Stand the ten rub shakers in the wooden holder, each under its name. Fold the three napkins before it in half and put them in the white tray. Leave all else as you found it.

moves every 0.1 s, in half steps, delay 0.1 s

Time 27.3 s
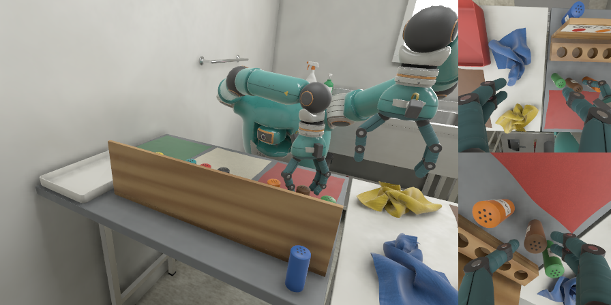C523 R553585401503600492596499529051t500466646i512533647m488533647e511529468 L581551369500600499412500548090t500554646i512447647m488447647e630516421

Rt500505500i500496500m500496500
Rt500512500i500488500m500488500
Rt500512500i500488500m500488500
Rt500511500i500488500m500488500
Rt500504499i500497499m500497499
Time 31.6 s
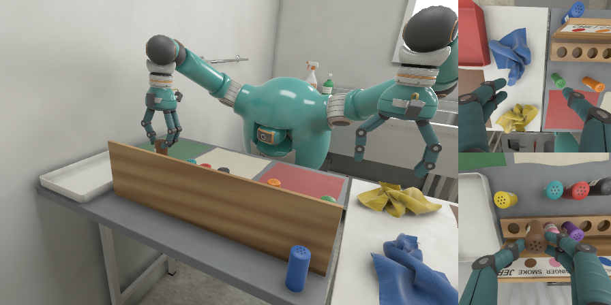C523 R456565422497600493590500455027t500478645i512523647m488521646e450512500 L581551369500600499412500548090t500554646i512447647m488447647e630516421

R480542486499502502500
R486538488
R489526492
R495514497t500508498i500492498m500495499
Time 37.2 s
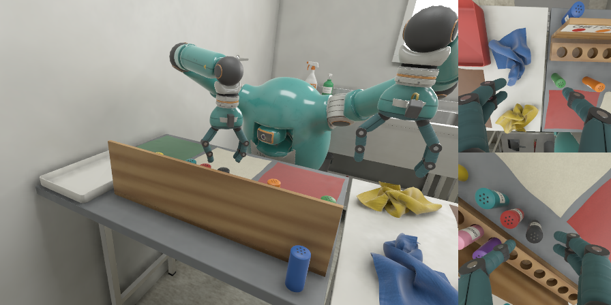C523 R501575424500600500596500529061t500460645i512539646m488538646e462515488 L581551369500600499412500548090t500554646i512447647m488447647e630516421

hold
hold
R498506499t500501500i500499500e503496500
R497514498t500503500i500497500m500498500
R496522495t500504500m500497500
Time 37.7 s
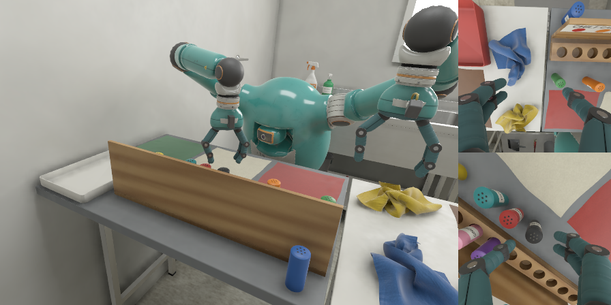C523 R501576424500600500596500529060t500461645i512538646m488538646e462514488 L581551369500600499412500548090t500554646i512447647m488447647e630516421

R496528495i500497500
R498528499t500503500i500498500
R500528500t500507499i500494499m500495499
R499524502t500502500i500498500m500498500
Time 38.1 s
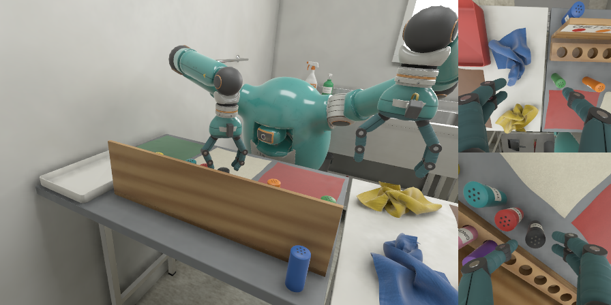C523 R501581423500600500596500529054t500465645i512535646m488535646e462517486 L581551369500600500412500548090t500554646i512447647m488447647e630516421

R500518500t500507499i500495500m500495500
R500510500t500498501i500501501m500501501
hold
hold
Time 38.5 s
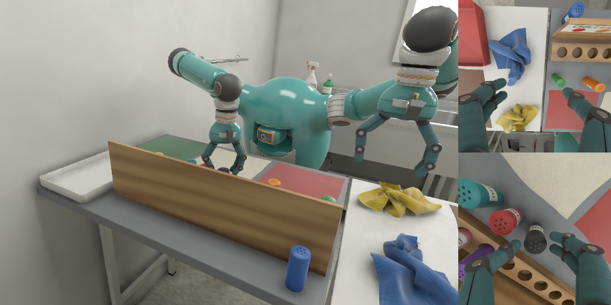C523 R501585423500600500596500529047t500469645i512532647m488532646e461519486 L581551369500600499412500548090t500554646i512447647m488447647e630516421

Rt500505500i500495500m500496500
Rt500513500i500488500m500488500
Ri500488500m500488500
Rt500506500i500489500m500488500
Ri500498500m500494500
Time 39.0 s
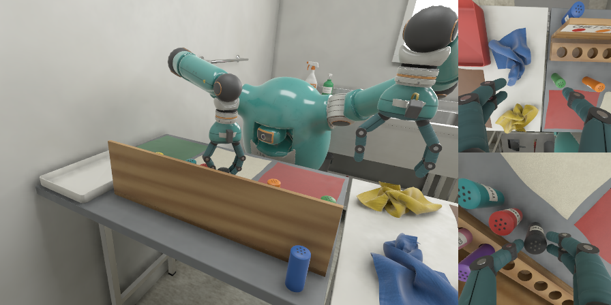C523 R500585423500600500596500529031t500476646i512525647m488525647e461519486 L581551369500600499412500548090t500554646i512447647m488447647e630516421

Rt500505498i500497499m500498499
Rt500511496i500495498m500497498
Rt500515495i500491497m500493497
Rt500511497i500492498m500493498
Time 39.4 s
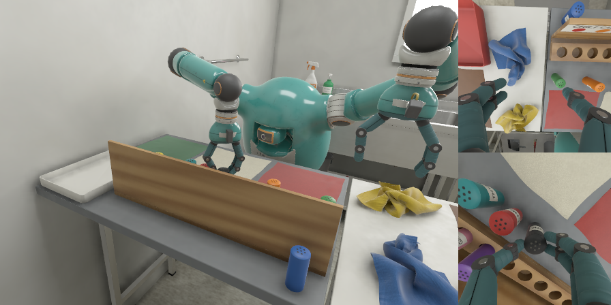C523 R500585423500600500596500529029t500477646i512523647m488522647e461519486 L581551369500600499412500548090t500554646i512447647m488447647e630516421

Ri500492497
Ri500491497
hold
Rt500511497m500492498
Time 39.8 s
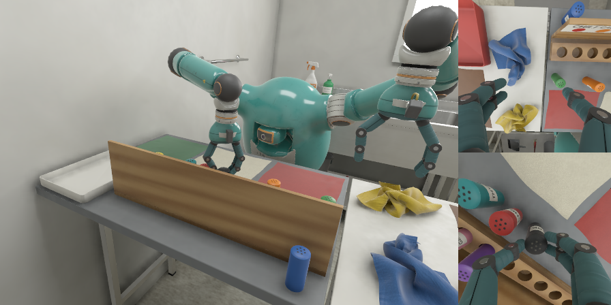C523 R500585423500600500596500529028t500478645i512523647m488523647e461519486 L581551369500600499412500548090t500554646i512447647m488447647e630516421

R500496500t500511496
R501484498
R501466498t500512496i500490497e509482504
R501450498m500491497e511478505
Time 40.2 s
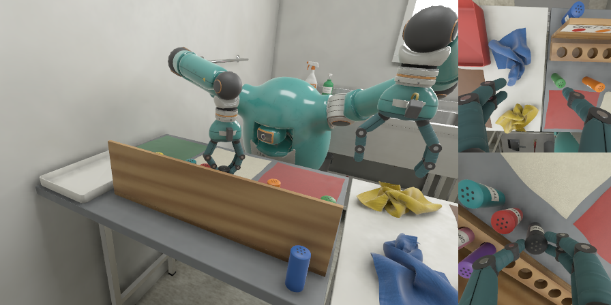C523 R501583423500600500596500529028t500478645i512523647m488523647e461518486 L581551369500600499412500548090t500554646i512447647m488447647e630516421

R501438498e511476508
R492434501500506500500t500513496i500489497m500490497e509472511
R484434506500512500500
R471442509500518500500
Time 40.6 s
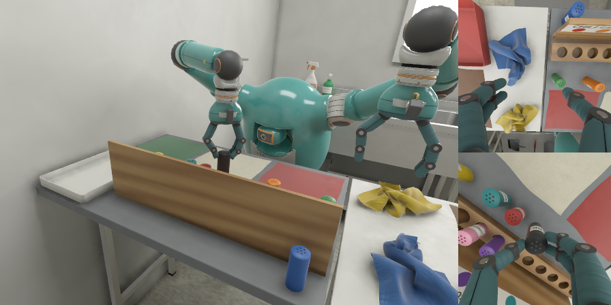C523 R499569423500600500596500526027t500478645i512523647m488522646e463513488 L581551369500600499412500548090t500554646i512447647m488447647e630516421

R460452511502524501500
R446466513502528501500
R436480514500528500500e475492529
R421488515500530500500e470494532
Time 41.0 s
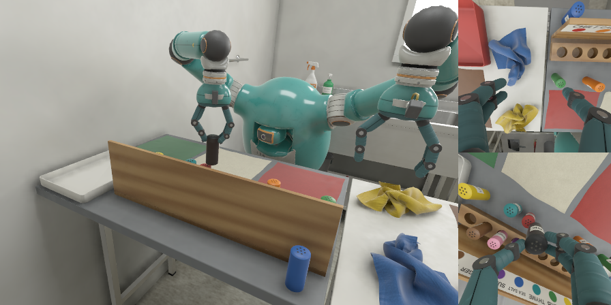C523 R490560426500600500600500509027t500478645i512523647m488522646e461509493 L581551369500600500412500548090t500554646i512447647m488447647e630516421

R412490513500532500500e468500531
R410492512500532500500e467504528
R410498509502530501500e473508525
R410500505500530503500e477510518
